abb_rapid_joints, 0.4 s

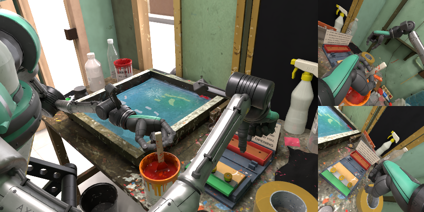R joints 59 38 -38 91 62 -75 -6, 599 -164 196, -1 1 -100, 78 62 0, 18, tips 15 23 124, 15 70 126, 6 43 74, -10 40 66, -22 39 59. L joints 13 30 -43 125 27 -28 76, 399 -93 178, -2 -95 -31, -100 3 -4, 4, tips 17 -33 107, 18 -60 108, 7 -45 62, -10 -43 56, -22 -42 51. Torso joints 223. Base. Camera 277 -567 597, 22 83 -51, 95 -30 -7
T_ROB_R: MoveAbsJ [58.6,38.2,-37.8,91.4,61.9,-75.1,-5.5], vmax, fine, tool0;
T_ROB_R: g_MoveTo 18.3;
T_ROB_R: Set_thumb [15.2,23.3,124.3];
T_ROB_R: Set_index [15.3,70.1,125.7];
T_ROB_R: Set_middle [6.1,43.1,73.6];
T_ROB_R: Set_ring [-9.8,40.3,65.9];
T_ROB_R: Set_little [-21.5,38.9,59.4];
T_ROB_L: MoveAbsJ [12.6,30.0,-42.6,125.1,26.6,-27.8,75.9], vmax, fine, tool0;
T_ROB_L: g_MoveTo 4.2;
T_ROB_L: Set_thumb [17.1,-33.4,106.7];
T_ROB_L: Set_index [18.0,-59.9,108.4];
T_ROB_L: Set_middle [6.7,-45.2,62.3];
T_ROB_L: Set_ring [-10.1,-43.3,55.8];
T_ROB_L: Set_little [-21.7,-41.7,51.0];
Set_torso [223.4];
Set_base [0.0,0.0,0.0];

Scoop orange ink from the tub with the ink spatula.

T_ROB_R: MoveAbsJ [58.5,38.3,-37.8,91.5,61.9,-75.1,-5.5], vmax, fine, tool0;
T_ROB_R: Set_thumb [15.0,23.4,124.3];
T_ROB_R: Set_index [15.2,69.8,125.7];
T_ROB_R: Set_middle [5.8,43.4,74.0];
T_ROB_R: Set_ring [-9.9,40.2,65.8];
T_ROB_R: Set_little [-21.0,38.9,59.1];
T_ROB_L: MoveAbsJ [10.4,29.0,-42.6,126.4,24.3,-28.5,75.9], vmax, fine, tool0;
T_ROB_L: g_MoveTo 0.0;
T_ROB_L: Set_thumb [18.3,-46.2,99.9];
T_ROB_L: Set_index [20.0,-47.6,101.2];
T_ROB_L: Set_middle [6.7,-44.4,63.0];
T_ROB_L: Set_ring [-10.2,-43.5,55.5];
T_ROB_L: Set_little [-21.9,-41.6,51.4];
Set_base [-0.1,0.1,0.0];
